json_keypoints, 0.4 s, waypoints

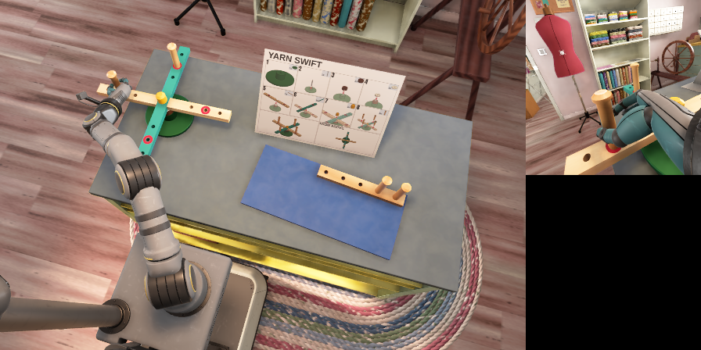R 596 415 143, 56 63 -54, 77 -64 6, 12, tips 17 22 104, 16 55 105, 6 38 53. Base. Camera 44 -230 1184, 34 10 -94, 27 -96 0
{"arm": {"points": [529.5, 339.3, 208.5, 584.2, 424.7, 142.5, 608.7, 404.5, 144.3], "thumb": [17.4, 22.0, 104.1], "index": [16.1, 54.9, 105.1], "middle": [5.6, 37.7, 52.6]}, "base": [0.0, 0.0, 0.000]}

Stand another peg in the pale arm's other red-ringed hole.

{"arm": {"points": [500.1, 304.4, 231.6, 551.1, 393.0, 165.4, 583.0, 366.7, 167.8], "thumb": [12.7, 15.8, 104.2], "index": [13.0, 63.0, 105.1], "middle": [5.7, 36.7, 61.6]}, "base": [0.1, 0.2, 0.000]}
